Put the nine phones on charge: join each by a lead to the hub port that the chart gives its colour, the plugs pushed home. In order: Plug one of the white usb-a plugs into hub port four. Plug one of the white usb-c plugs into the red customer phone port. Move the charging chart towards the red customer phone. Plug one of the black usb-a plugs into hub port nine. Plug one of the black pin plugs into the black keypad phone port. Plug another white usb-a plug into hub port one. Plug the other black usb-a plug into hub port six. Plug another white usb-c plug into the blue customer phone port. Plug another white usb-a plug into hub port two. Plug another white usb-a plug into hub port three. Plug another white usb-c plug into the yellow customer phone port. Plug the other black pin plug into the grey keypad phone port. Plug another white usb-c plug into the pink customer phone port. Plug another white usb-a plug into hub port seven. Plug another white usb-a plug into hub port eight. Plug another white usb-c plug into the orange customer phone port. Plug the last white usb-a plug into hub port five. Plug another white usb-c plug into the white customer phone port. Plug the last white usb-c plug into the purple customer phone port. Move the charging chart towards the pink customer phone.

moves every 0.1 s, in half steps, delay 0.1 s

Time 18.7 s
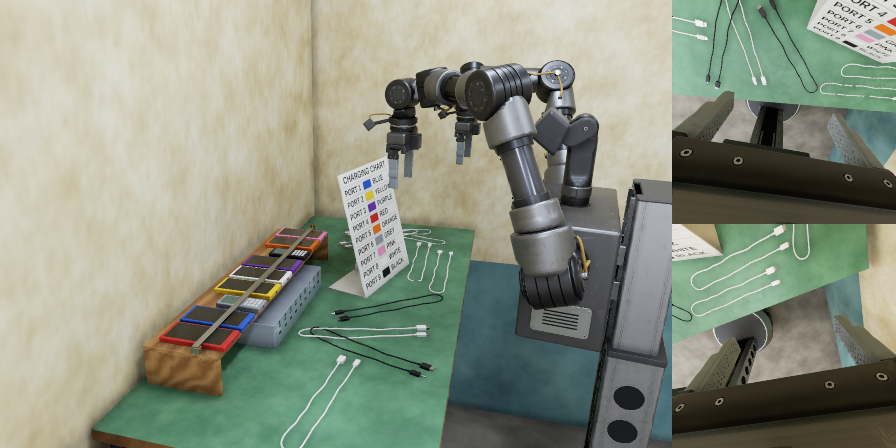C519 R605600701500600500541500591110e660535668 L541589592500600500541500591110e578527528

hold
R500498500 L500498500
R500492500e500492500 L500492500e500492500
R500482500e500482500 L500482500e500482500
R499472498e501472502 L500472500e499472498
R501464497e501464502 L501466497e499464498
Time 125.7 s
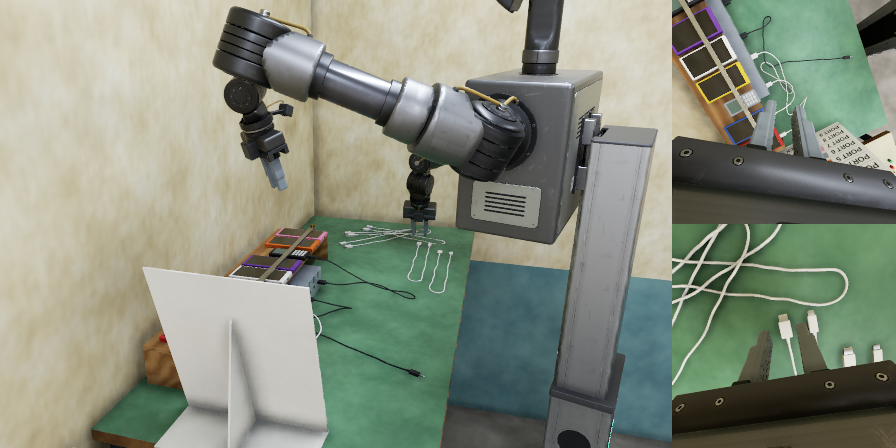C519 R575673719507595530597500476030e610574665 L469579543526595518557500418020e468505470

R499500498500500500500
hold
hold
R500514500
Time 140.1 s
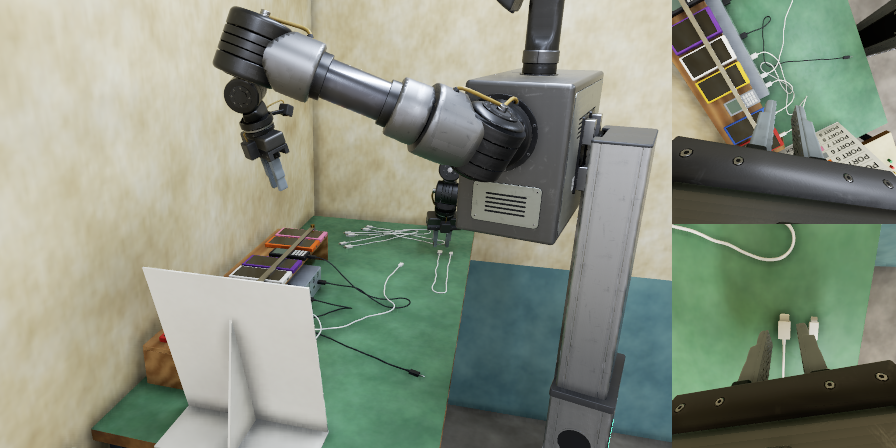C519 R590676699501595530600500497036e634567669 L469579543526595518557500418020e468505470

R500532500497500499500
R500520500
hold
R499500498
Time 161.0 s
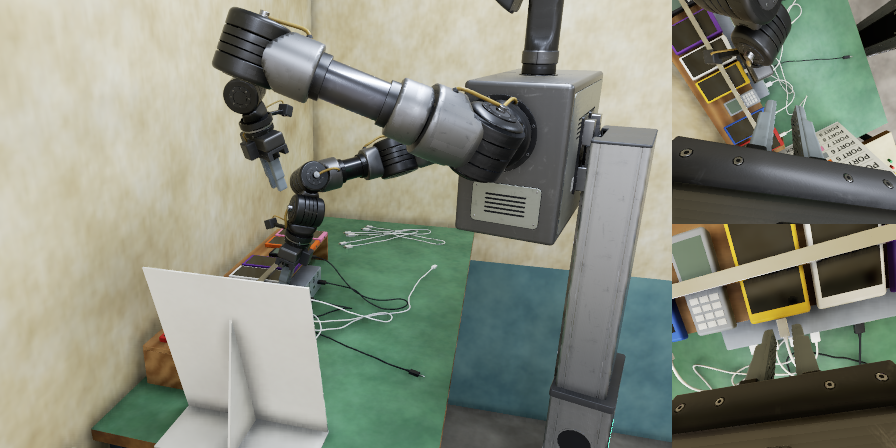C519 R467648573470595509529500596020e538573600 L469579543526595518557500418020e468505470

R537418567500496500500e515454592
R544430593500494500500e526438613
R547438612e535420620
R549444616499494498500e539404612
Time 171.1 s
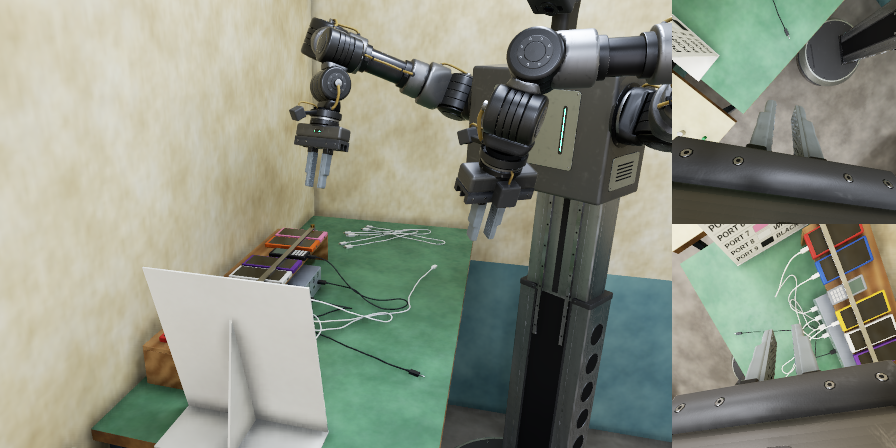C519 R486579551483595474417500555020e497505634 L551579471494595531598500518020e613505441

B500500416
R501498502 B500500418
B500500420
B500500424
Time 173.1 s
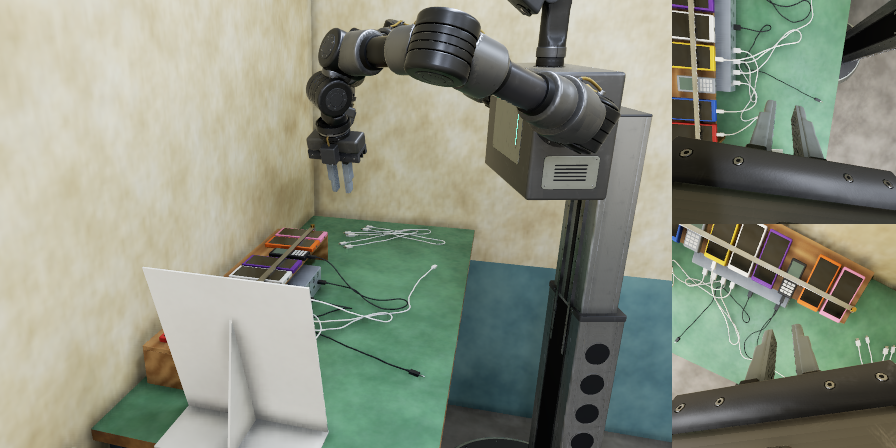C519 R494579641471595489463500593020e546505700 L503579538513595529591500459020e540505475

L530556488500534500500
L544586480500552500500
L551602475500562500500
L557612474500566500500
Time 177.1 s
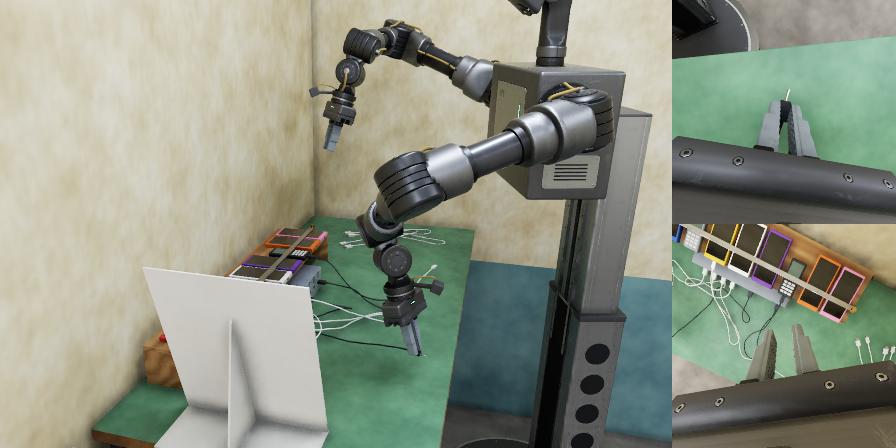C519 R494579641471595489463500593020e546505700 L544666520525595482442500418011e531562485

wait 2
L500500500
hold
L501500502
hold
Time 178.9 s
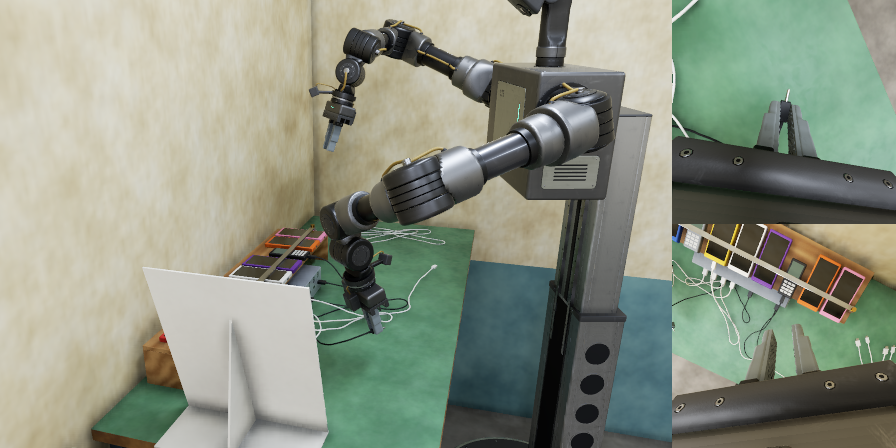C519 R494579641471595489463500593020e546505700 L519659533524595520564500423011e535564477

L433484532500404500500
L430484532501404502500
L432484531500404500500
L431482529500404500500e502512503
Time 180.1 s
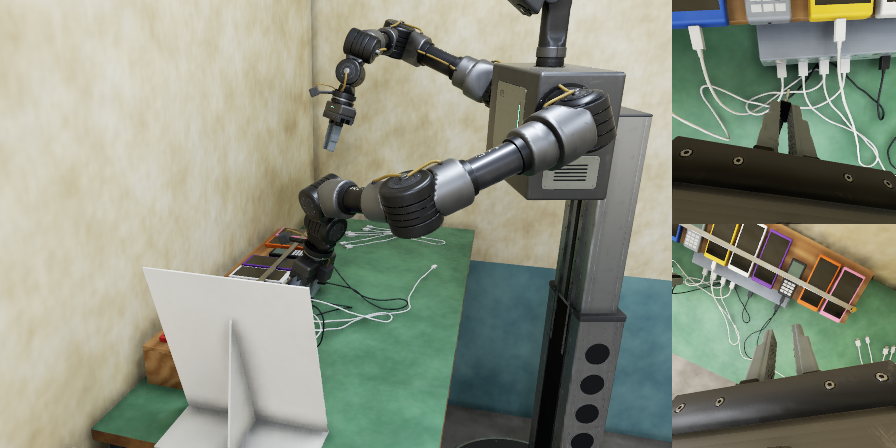C519 R494579641471595489463500593020e546505700 L476650549472595514543500590011e532572492

L437530520500464500500
L451534516
L474522507
hold
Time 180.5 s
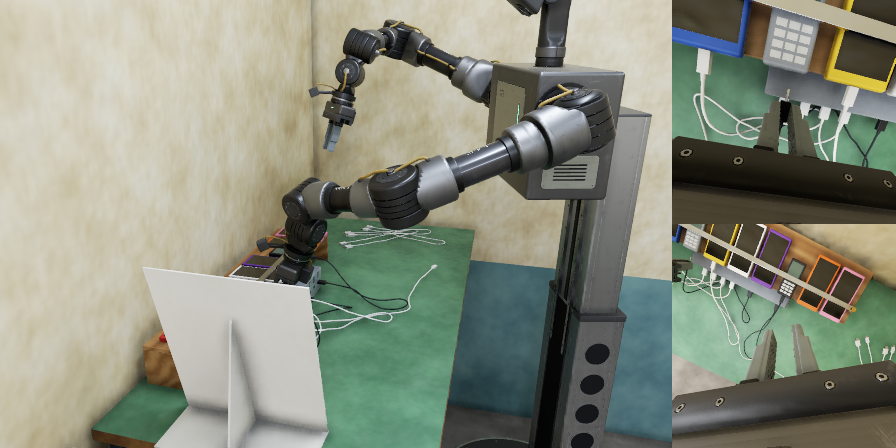C519 R494579641471595489463500593020e546505700 L466656552471595509527500596011e529573506

hold
L502500499
hold
L496502498
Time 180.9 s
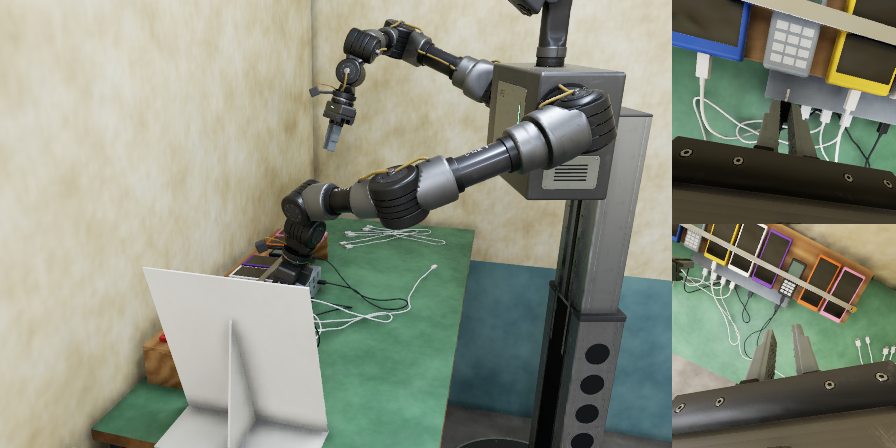C519 R494579641471595489463500593020e546505700 L466656552470595509528500596011e529573506

L487500491
L482500490
L485500495
L488500500498500501500
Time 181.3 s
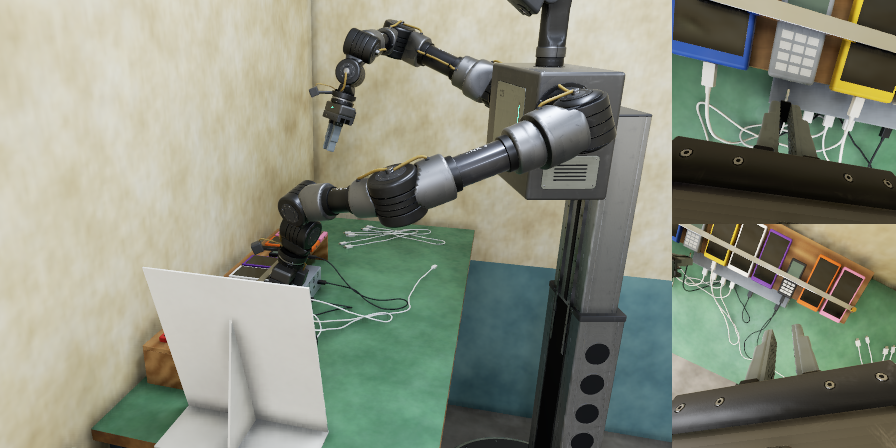C519 R494579641471595489463500593020e546505700 L463656551471595509528500596011e529573507

L487498506
L485498507
L484498505
L484498505
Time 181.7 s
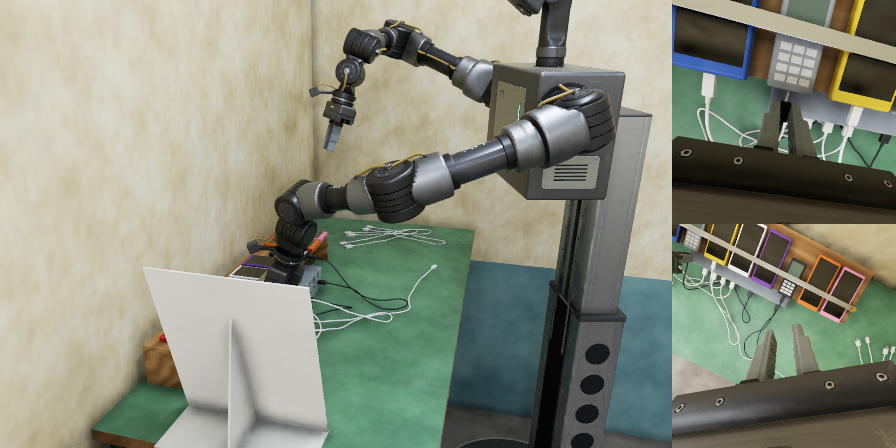C519 R494579641471595489463500593020e546505700 L460656552470595508528500596011e528572511

L483500503
L482500504
L480500505
L480500505
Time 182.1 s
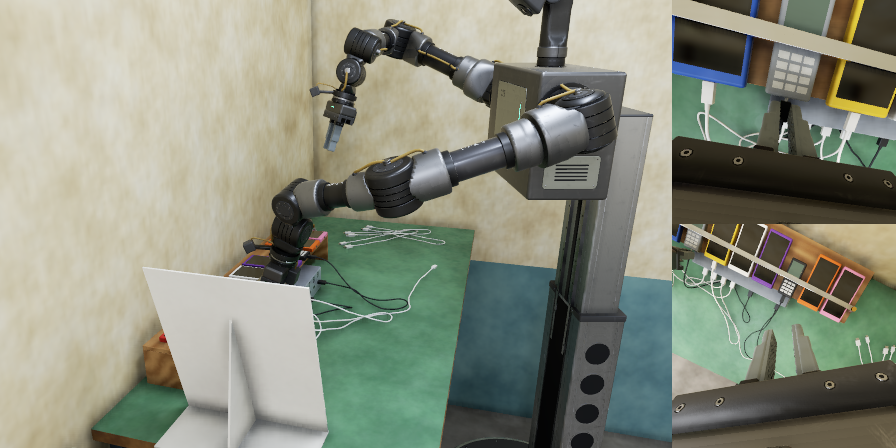C519 R495578640471595489463500593020e546505700 L459656552471595508528500596011e528571517

R497502502
L492500503
L500502500
L505502497
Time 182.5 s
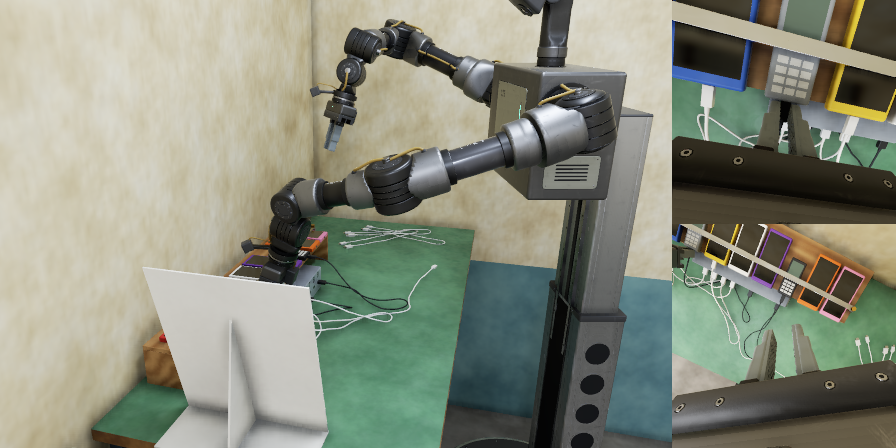C519 R495578641471595489463500593020e546505700 L458656552471595508528501596011e528571516

hold
L505500497
R502498499
hold
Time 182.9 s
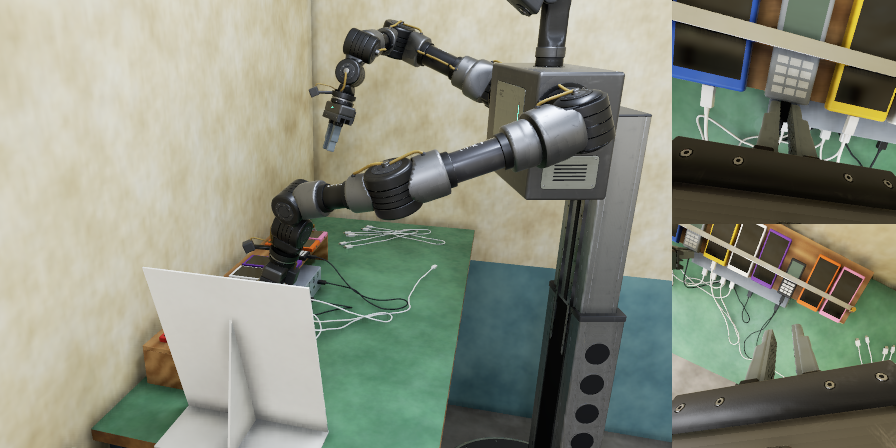C519 R494579641471595489463500593020e546505700 L458656552470595509528500596011e528572514

L503500498499500498514
L505500497499500498509
hold
R502500499 L503500498
R501504502500500500506 L501494502
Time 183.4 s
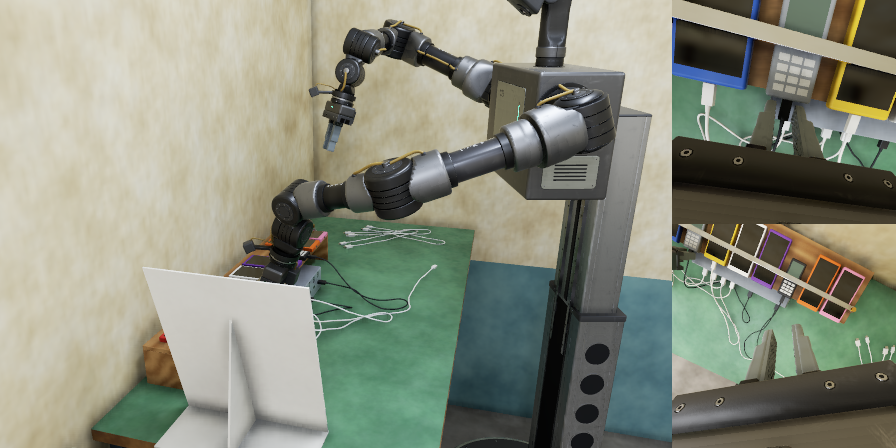C519 R494579641471595489463500593020e546505700 L459656552470595508528501596020e528572514

R504522521 L506470499e495480477
R508542542500498500500 L512440497
R512564565 L518414496
R515578580500496500500 L522396498
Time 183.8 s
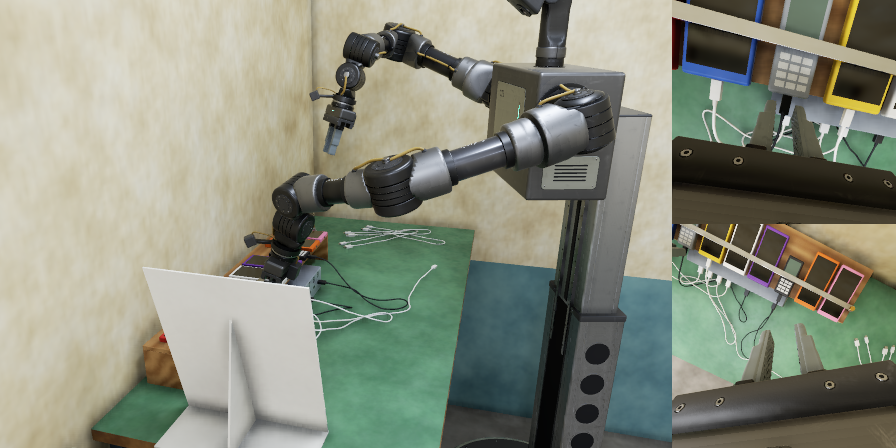C519 R495584646471595488462500592026e549511706 L460648551470595508528500596020e527566507

R517588588 L525386499e492440458
R516588589500496500500 L523386500e490424469
R515588588 L521406499e491418478
R515588588500498500500 L516428499e493428488
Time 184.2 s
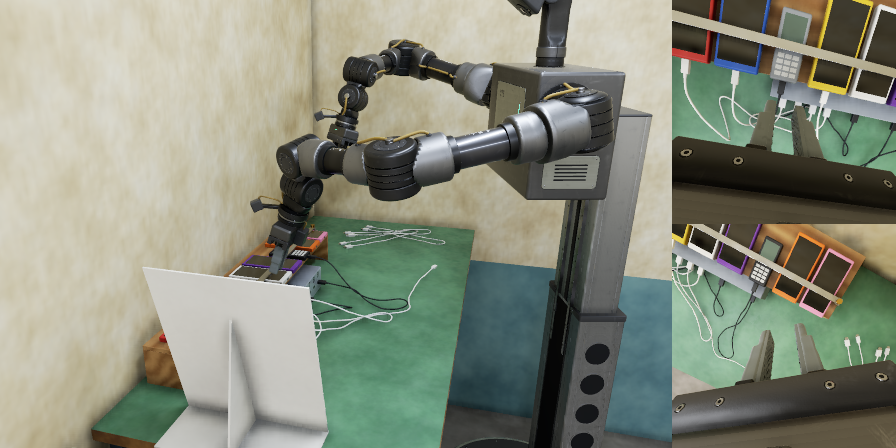C519 R498602664472595488459500591026e557524719 L465626551469595508528501596020e525552500

R516588587500498500500 L511462498e497456492
R515588588500496500500
R515590588e546544535
R515588588501496502500e542540530
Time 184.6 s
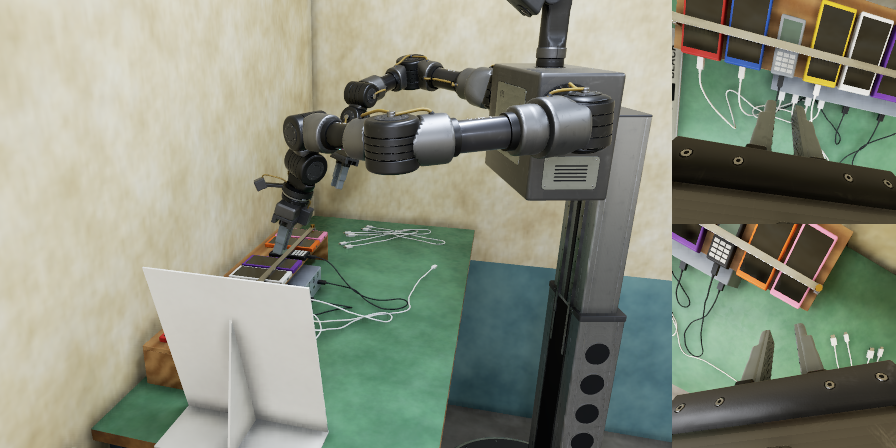C519 R501621682473595487457500590026e566534727 L467619551470595508528501596020e525547499

R516590589e536540524
R516588589500498500500e529542517
R516588587498496501500e522540512
R515588588
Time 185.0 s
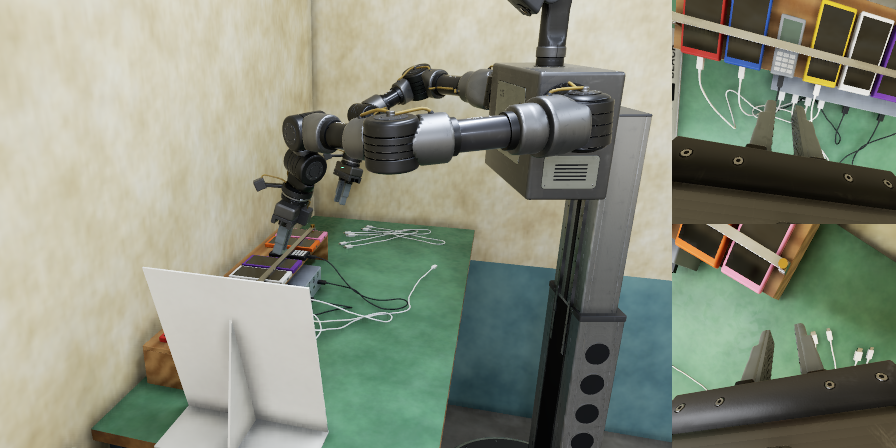C519 R503639700473595486455500590026e572543731 L467619551470595508528501596020e525547499

R514586586501498502500
R515588585501498502500
R512590568
R509590549500498500500
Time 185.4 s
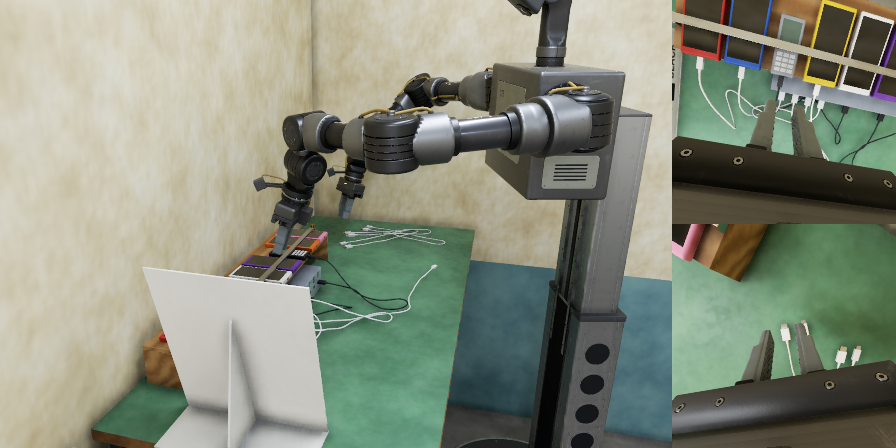C519 R506658718473595485453500588026e573552730 L467619551470595508528501596020e525546499

R503580524
R500562507 L499500498
R499536498e484522486
hold
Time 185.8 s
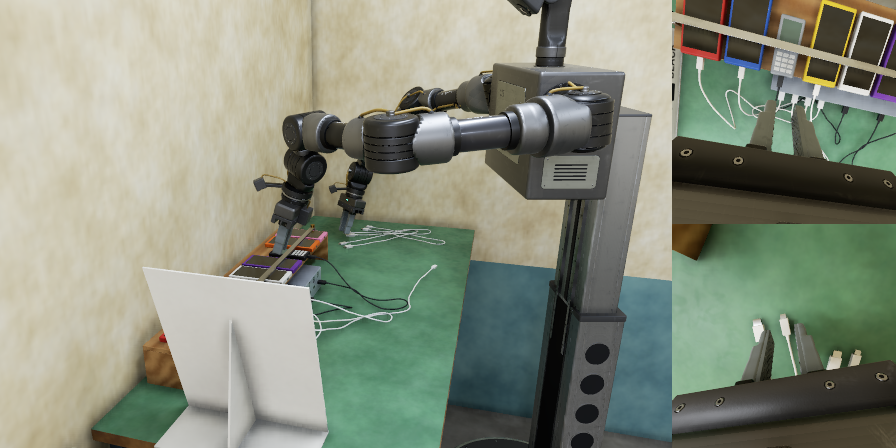C519 R507673723473595485452501588026e569561726 L466619551470595508528501596020e525546499

hold
R502498499
hold
R500508500
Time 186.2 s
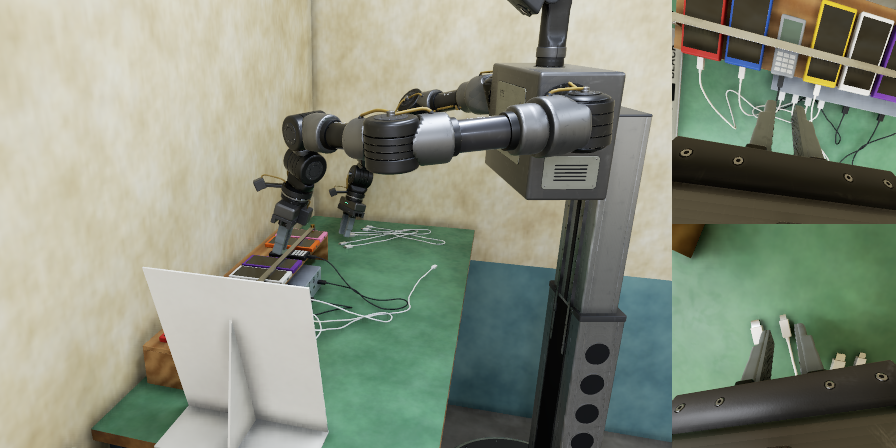C519 R507673723473595485453500588026e569560726 L467619551470595508528501596020e525546499

R499522498
R499532498501498502500
R498534497499498503500
R499526498
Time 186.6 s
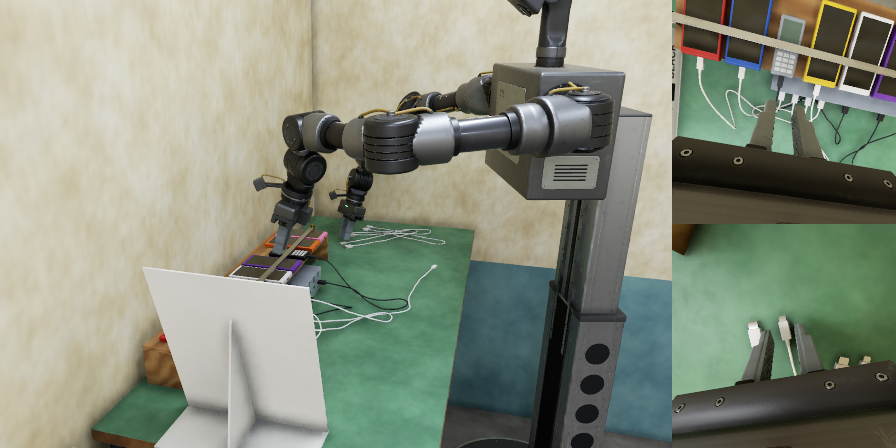C519 R507678723472595485452500588026e567565724 L467619551470595508528500596020e525546499

R502514499
hold
hold
R500498500500500500474
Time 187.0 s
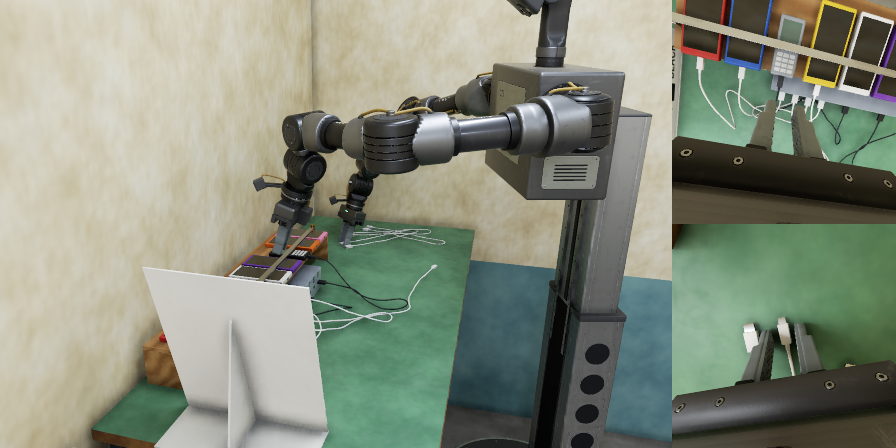C519 R507681723472595485452500588026e567566724 L467619551470595508528501596020e525546499

hold
hold
hold
hold
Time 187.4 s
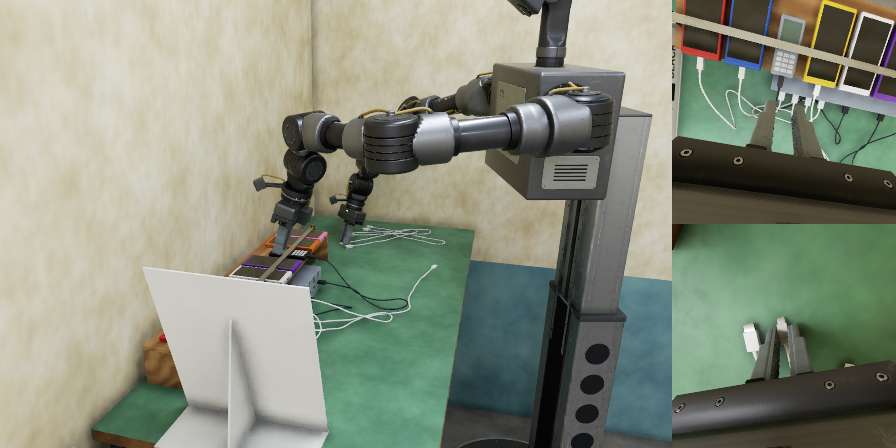C519 R507680723472595485452500588011e567566724 L467619551470595508528501596020e525546499

hold
R500484500
R500454500
R500430500502500499500
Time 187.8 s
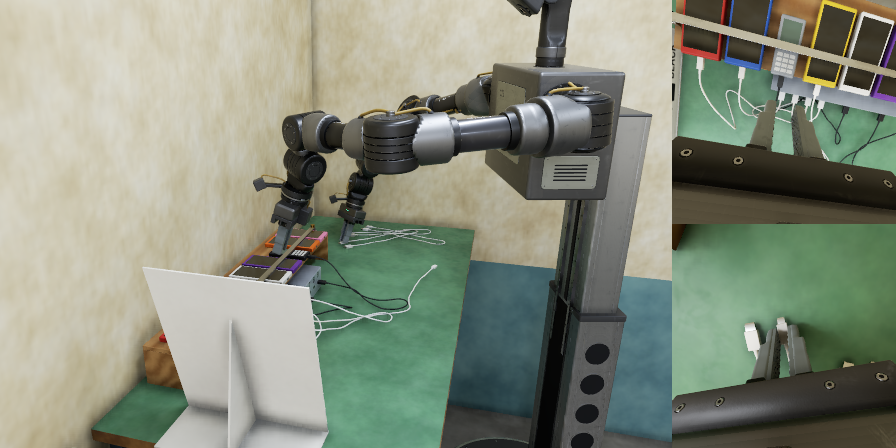C519 R506677723472595485452500588011e568563725 L466619551470595508528501596020e525546499

R502426499
R501444497
R501472497e501478506
hold
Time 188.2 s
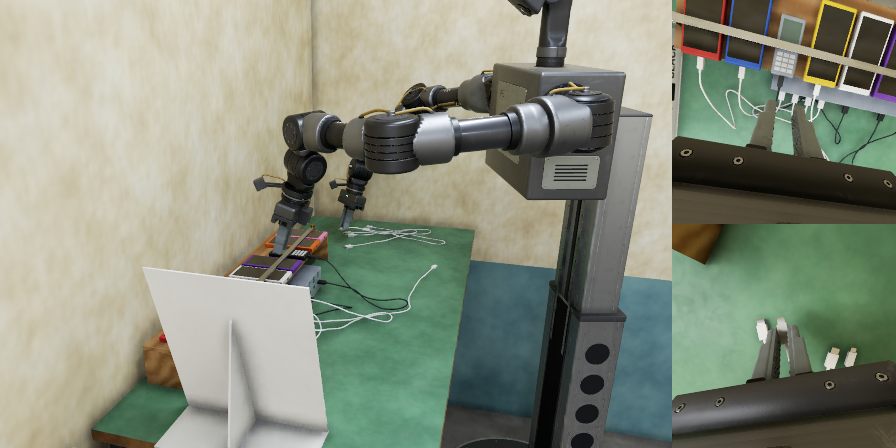C519 R507665722472595485452499588011e571555729 L467619551470595508528500596020e525546499

hold
hold
hold
R500490469500512500500
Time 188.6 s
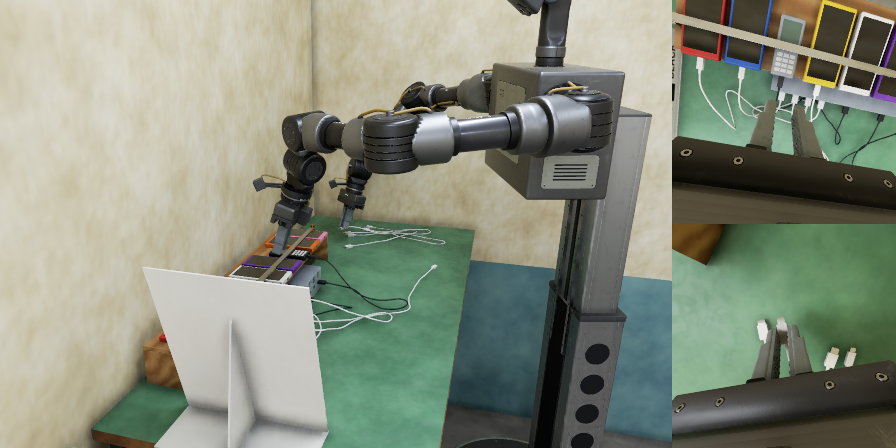C519 R507666722473595485452500588011e571555729 L466619551470595508528501596020e525546499

R500480436500526500500
R499470404500538500500
R499464385498546501500
R497460374498550501500e469490484
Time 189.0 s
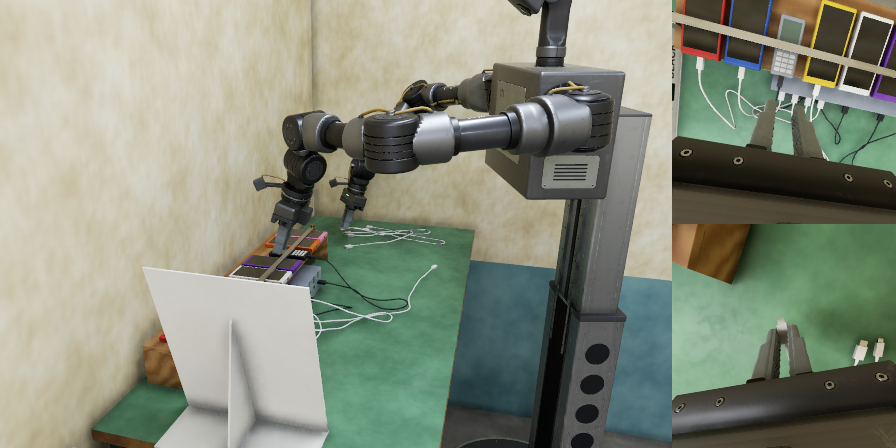C519 R507660705469595492475500597011e571553729 L467619551470595508528501596020e525546499

R498460372498550501500e445488468
R497462374500550500500
R497466374500550500500
R486478391500546500500
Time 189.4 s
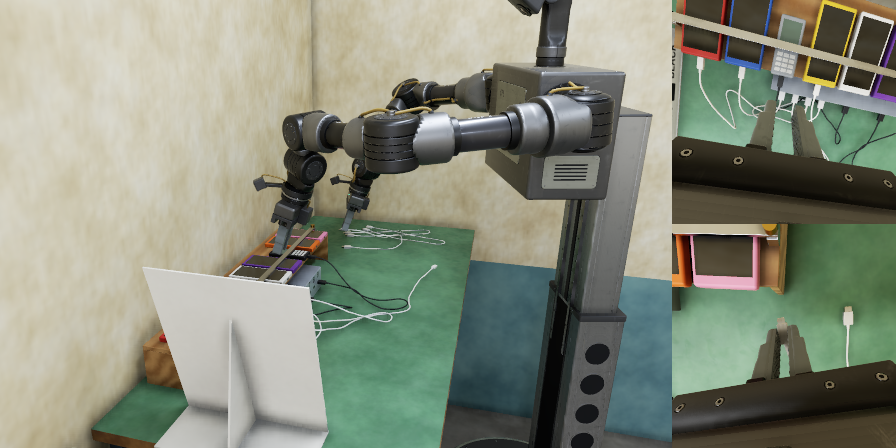C519 R507652679468595503510500599011e558552721 L467619551470595508528501596020e525546499

R474496413500540500500
R461518453500524500500
R459532488500510500500
R474524507e490508487
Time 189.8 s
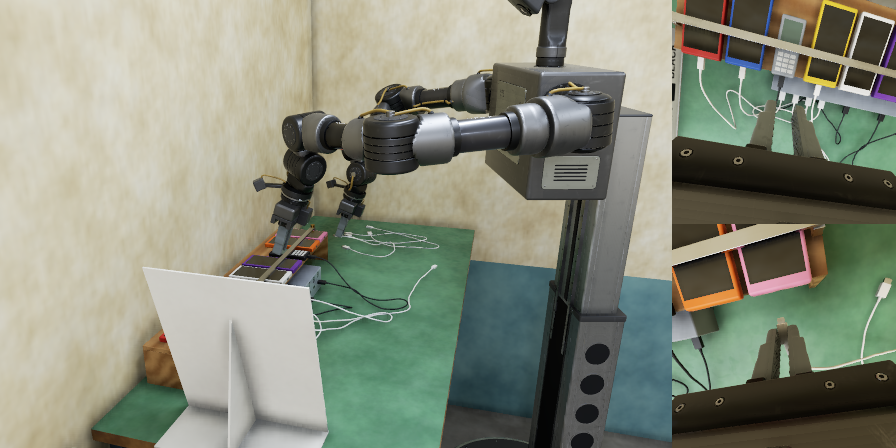C519 R500655668469595510529500596011e546556708 L466619551470595508528500596020e525546499

hold
R499500503
hold
hold
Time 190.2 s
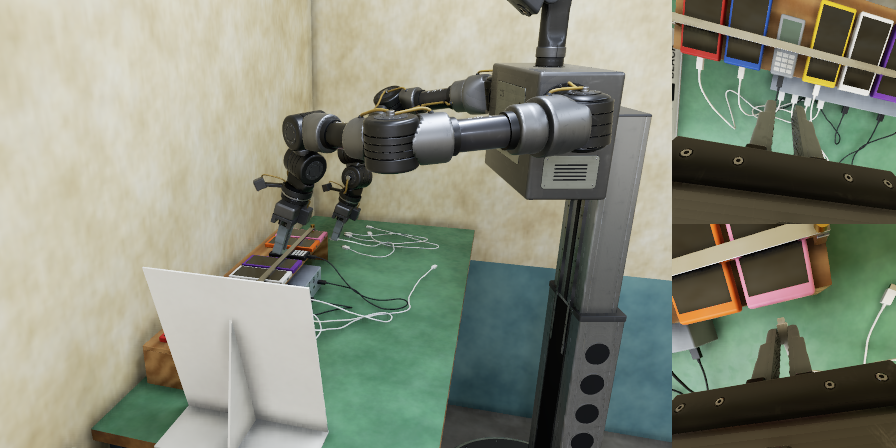C519 R499656669469594509529500596011e546556708 L467619551470595508528501596020e525546499

hold
hold
hold
R500500500
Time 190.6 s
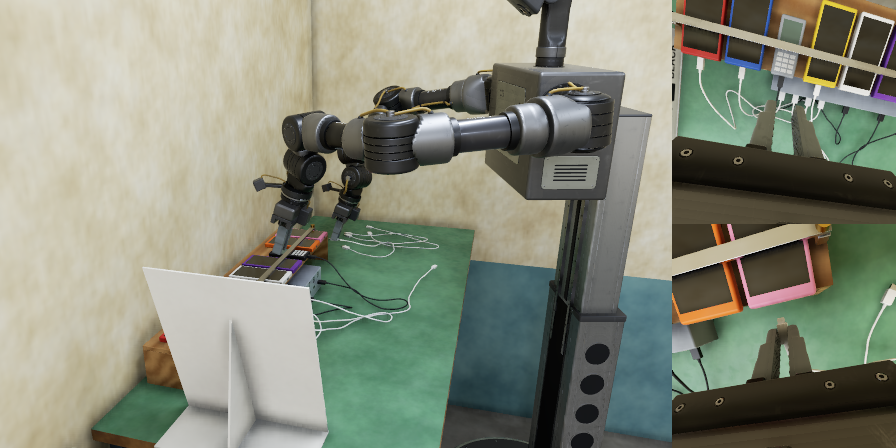C519 R499656669469595509529500596011e546556708 L466619551470595508528501596020e525546499

hold
hold
hold
hold
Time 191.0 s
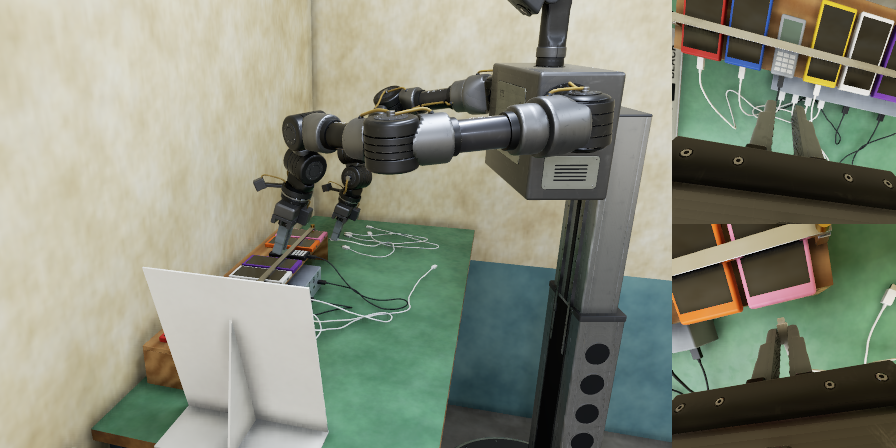C519 R498656669469594509529500596011e546556707 L467619551470595508528500596020e525546499

R494498509
R488498515
R487498513
R488500507
R488500503
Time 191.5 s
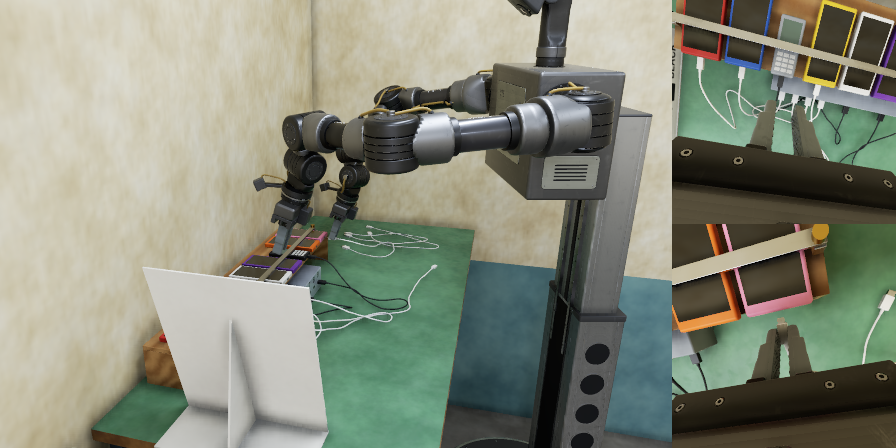C519 R496656671469595509529500596011e546556708 L467619551470595508528501596020e525546499

R488500503
R488500503
R484500505
R480500505
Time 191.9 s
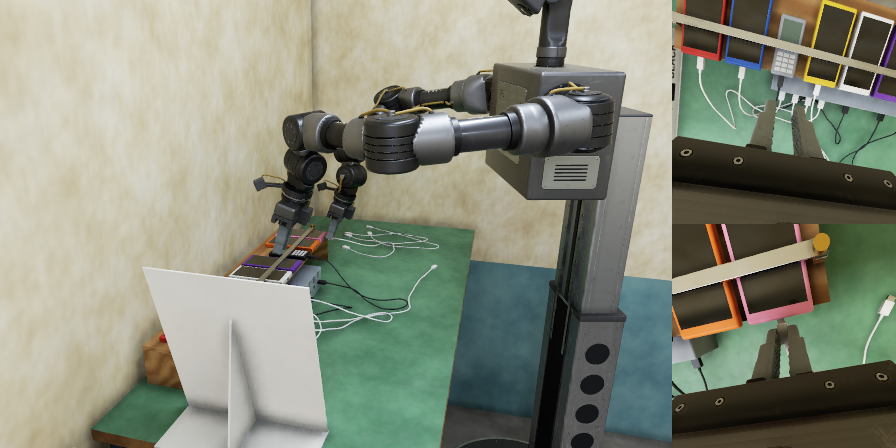C519 R495656671469595509528500596011e545556707 L467619551470595508528500596020e525546499

R478500507
hold
hold
R494500501
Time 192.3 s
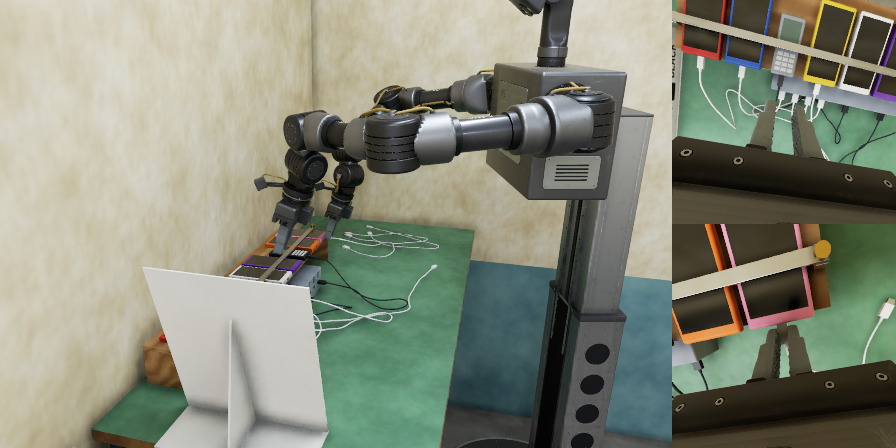C519 R494656672470595509528500596011e545556707 L467619551470595508528501596020e525546499

R502500499
R503500498
hold
hold
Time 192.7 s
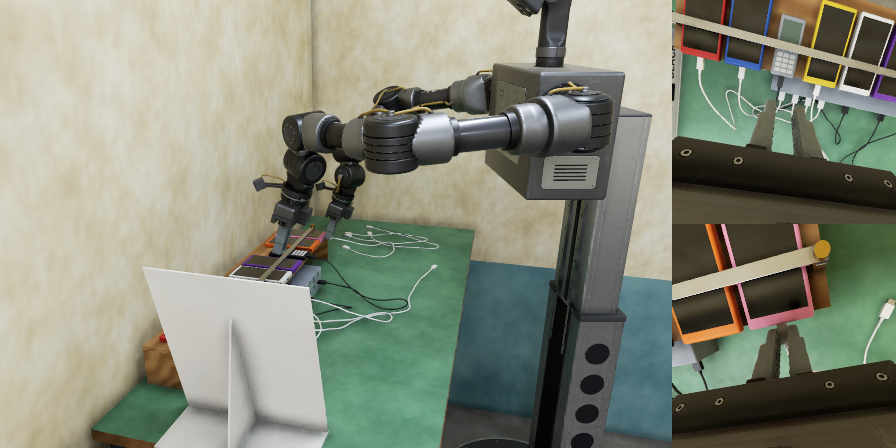C519 R494656672469594509529500596011e546556707 L466619551470595508528501596020e525546499

hold
R503500498500500500514
R503500498500500500509
hold
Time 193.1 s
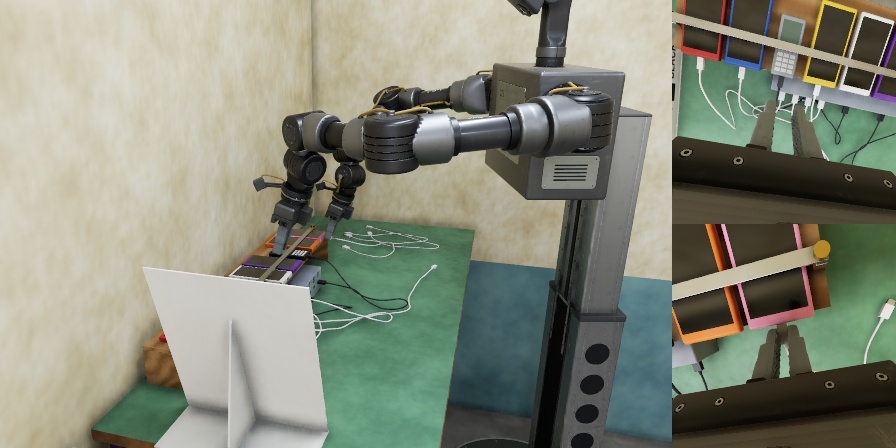C519 R494656671468594510529500596022e546556707 L466619551470595508528501596020e525546499

hold
hold
hold
R504484500
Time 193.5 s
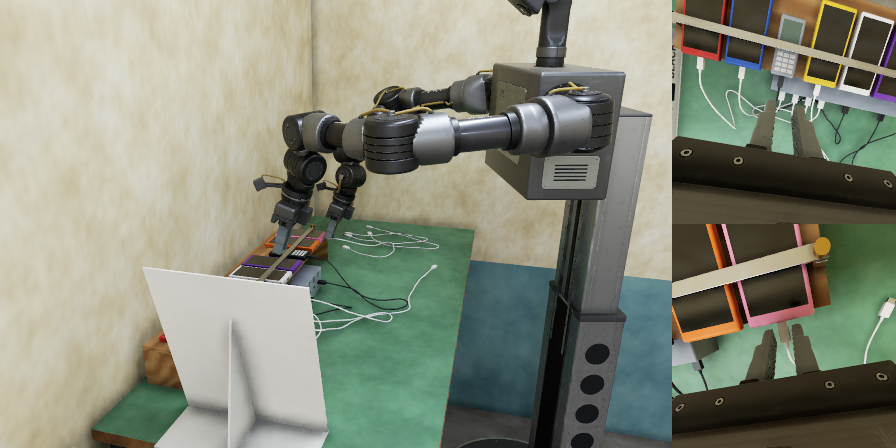C519 R494656671468594509529500596020e546556707 L467619551470595508528501596020e525546499

R511456498
R519444516500508500510e513460525
R530460552499522498500e527466535
R537494585499536498500
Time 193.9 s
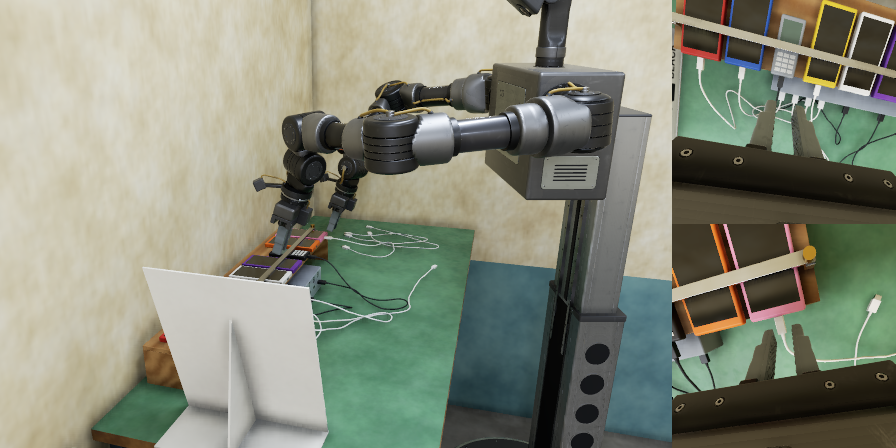C519 R498647675469594511535500594025e549550712 L467619551470595508528500596020e525546499

R537528604499542498500
R537552616499546498500
R535558617499546498500
R533562606499542498500e532524520
